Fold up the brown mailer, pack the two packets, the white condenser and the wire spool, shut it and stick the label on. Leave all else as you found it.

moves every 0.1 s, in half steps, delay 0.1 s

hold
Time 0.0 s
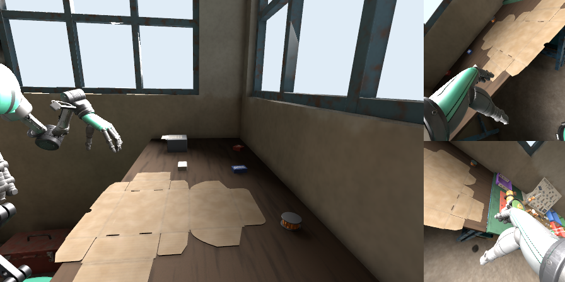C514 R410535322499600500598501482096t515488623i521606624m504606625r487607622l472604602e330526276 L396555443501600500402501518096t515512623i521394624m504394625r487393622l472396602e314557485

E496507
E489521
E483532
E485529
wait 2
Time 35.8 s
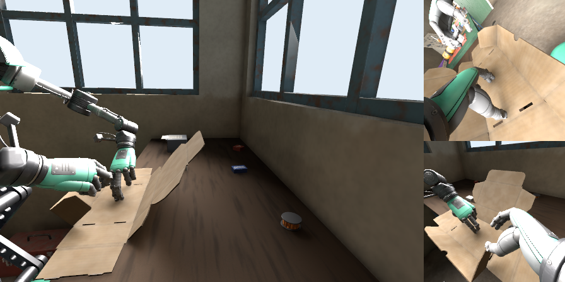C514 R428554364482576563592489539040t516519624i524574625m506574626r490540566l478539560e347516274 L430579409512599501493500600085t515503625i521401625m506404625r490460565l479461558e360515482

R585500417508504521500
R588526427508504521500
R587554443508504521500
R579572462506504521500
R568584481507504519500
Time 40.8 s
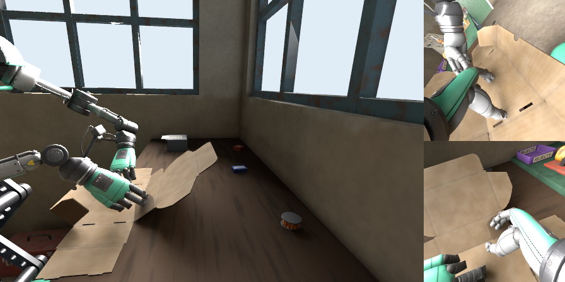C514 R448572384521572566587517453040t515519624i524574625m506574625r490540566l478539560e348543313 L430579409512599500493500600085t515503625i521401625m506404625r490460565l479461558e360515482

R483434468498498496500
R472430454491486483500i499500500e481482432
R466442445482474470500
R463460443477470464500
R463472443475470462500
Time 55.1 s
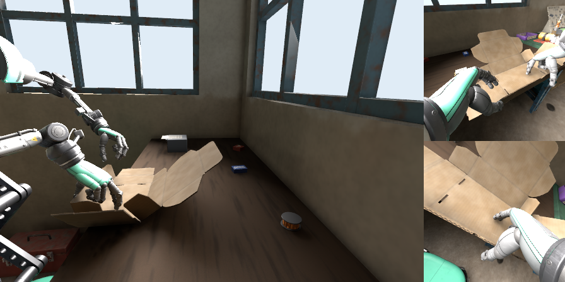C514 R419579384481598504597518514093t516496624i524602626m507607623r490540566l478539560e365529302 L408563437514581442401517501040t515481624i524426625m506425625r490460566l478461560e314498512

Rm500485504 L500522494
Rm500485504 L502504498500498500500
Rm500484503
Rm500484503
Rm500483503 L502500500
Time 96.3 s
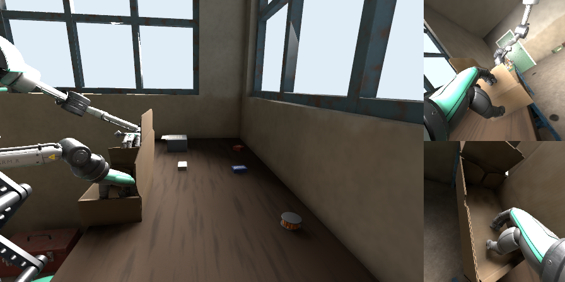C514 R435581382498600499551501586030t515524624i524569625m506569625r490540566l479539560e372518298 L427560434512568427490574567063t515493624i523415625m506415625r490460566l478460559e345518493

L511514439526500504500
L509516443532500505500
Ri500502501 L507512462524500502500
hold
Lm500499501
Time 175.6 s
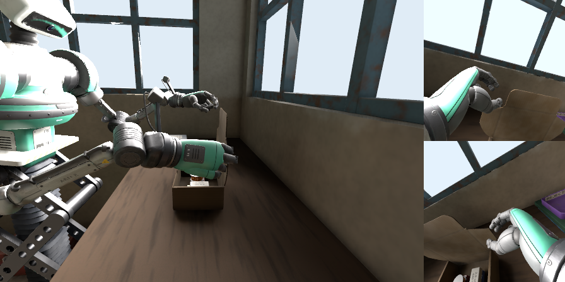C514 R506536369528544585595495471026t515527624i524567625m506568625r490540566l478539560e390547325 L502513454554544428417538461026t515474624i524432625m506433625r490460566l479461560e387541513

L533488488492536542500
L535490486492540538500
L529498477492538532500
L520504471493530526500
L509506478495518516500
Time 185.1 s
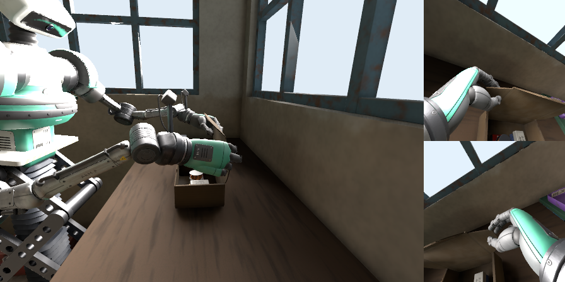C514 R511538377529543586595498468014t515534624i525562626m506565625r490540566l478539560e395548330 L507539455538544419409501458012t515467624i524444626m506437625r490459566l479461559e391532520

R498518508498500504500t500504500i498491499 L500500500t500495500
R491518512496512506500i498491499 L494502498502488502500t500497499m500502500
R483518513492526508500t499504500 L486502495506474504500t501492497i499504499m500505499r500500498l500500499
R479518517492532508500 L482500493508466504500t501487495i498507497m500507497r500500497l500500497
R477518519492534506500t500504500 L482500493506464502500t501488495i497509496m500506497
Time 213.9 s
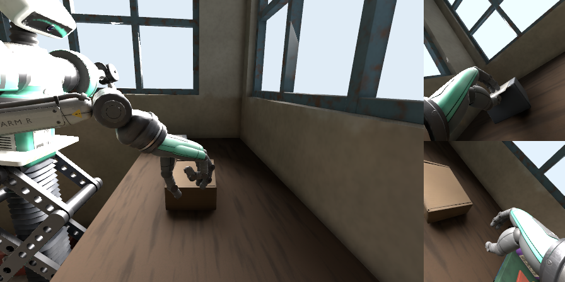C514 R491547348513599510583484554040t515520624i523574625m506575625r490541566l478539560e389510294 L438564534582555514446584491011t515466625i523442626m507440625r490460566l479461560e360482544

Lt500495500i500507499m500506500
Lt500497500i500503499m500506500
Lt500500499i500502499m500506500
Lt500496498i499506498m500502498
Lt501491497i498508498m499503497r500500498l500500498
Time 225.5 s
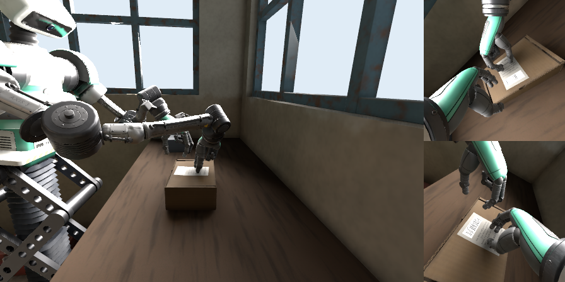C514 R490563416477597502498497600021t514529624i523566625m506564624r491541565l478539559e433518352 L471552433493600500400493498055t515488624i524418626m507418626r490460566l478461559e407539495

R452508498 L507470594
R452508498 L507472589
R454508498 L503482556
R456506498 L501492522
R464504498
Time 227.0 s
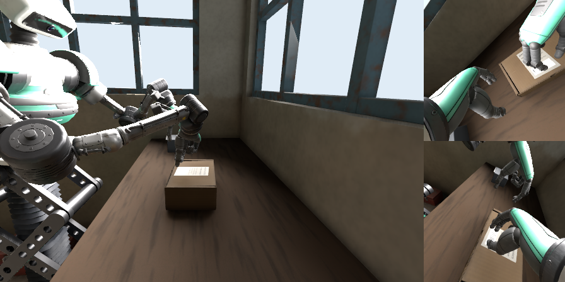C514 R475555411476597502498498600029t515525624i523569625m506569625r491541566l479539560e426525338 L472546452492600500400492498070t515496624i524411626m507411626r490460566l478461559e401536509

R502478418t501483500i500517500m500517500
R504476420t501485500i500514500m500514500
R502476420e486480455
R502476422t500496500
R504476420
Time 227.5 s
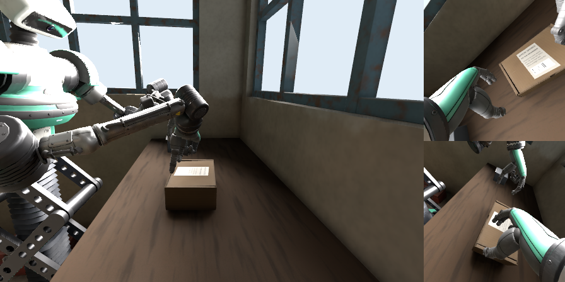C514 R476549390477597502498497600069t515505624i524589625m506589625r491541566l479539560e421522325 L472546452492600500400492498070t515496624i524411626m507411626r490460566l478461559e401536509

R502476420
R502476420
R502476422
R504478426
R502484452
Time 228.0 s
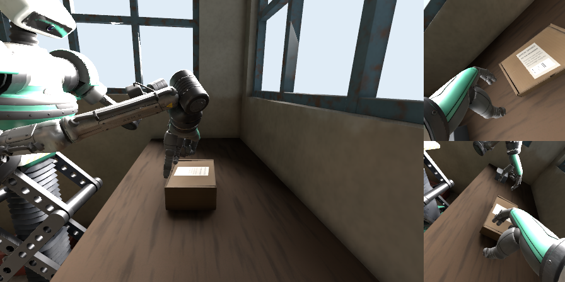C514 R477543369477597502498497600070t515504624i524589625m506589625r491541566l479539560e417518316 L472546452492600500400492498070t515496624i524411626m507411626r490460566l478461559e401536509

hold
hold
hold
hold
hold
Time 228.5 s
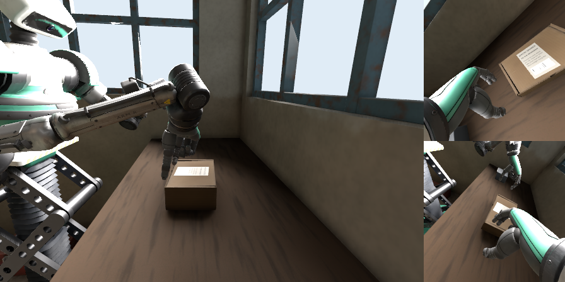C514 R477542365476597502498497600070t515504624i524589625m506589625r491541566l479539560e416516314 L472546452492600500400492498070t515496624i524411626m507411626r490460566l478461559e401536509

hold
hold
hold
hold
hold
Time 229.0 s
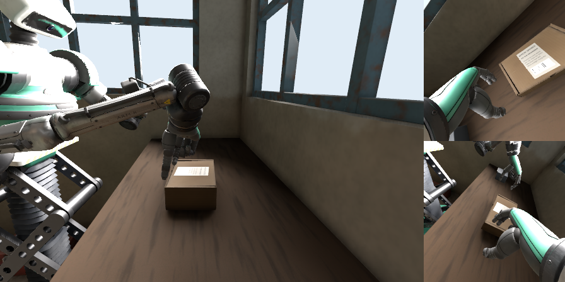C514 R477542365476597502498498600070t515504624i524589625m506589625r491541566l479539560e416516314 L472546452492600500400492498070t515496624i524411626m507411626r490460566l478461559e401536509

hold
hold
hold
hold
hold
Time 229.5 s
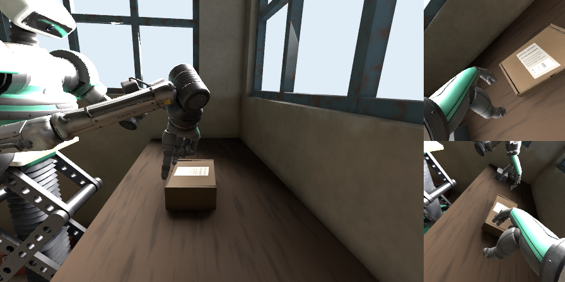C514 R477542365476597502498498600070t515504624i524589625m506589625r491541566l479539560e416516314 L472546452492600500400492498070t515496624i524411626m507411626r490460566l478461559e401536509

done
